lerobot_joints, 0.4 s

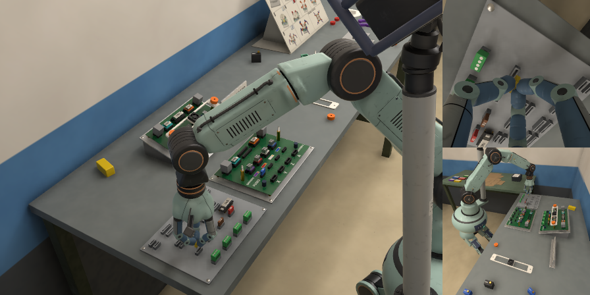R joints -59 29 82 -10 62 45, 280 480 41, 0 3 -100, 95 31 0, 1, tips 0 -10 145, 5 6 143, -5 6 143. Torso joints 154. Base. Camera -335 869 820, 64 -50 -59, -64 -76 -6
{"j1.pos": -59.3, "j2.pos": 29.2, "j3.pos": 82.5, "j4.pos": -9.9, "j5.pos": 61.7, "j6.pos": 45.1, "grip.pos": 0, "thumb_x.pos": 0.0, "thumb_y.pos": -9.5, "thumb_z.pos": 145.0, "index_x.pos": 4.8, "index_y.pos": 6.1, "index_z.pos": 143.3, "middle_x.pos": -4.9, "middle_y.pos": 5.8, "middle_z.pos": 143.4, "t1.pos": 153.9, "forward.pos": 0.0, "left.pos": 0.0, "turn_left.pos": 0.0}

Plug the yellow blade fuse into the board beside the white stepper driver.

{"j1.pos": -57.1, "j2.pos": 25.1, "j3.pos": 86.1, "j4.pos": -9.6, "j5.pos": 61.7, "j6.pos": 42.8, "grip.pos": 30, "thumb_x.pos": 0.0, "thumb_y.pos": 22.8, "thumb_z.pos": 119.6, "index_x.pos": -28.0, "index_y.pos": -16.6, "index_z.pos": 105.6, "middle_x.pos": 28.6, "middle_y.pos": -16.7, "middle_z.pos": 105.9, "t1.pos": 153.9, "forward.pos": 0.0, "left.pos": -0.1, "turn_left.pos": 0.0}
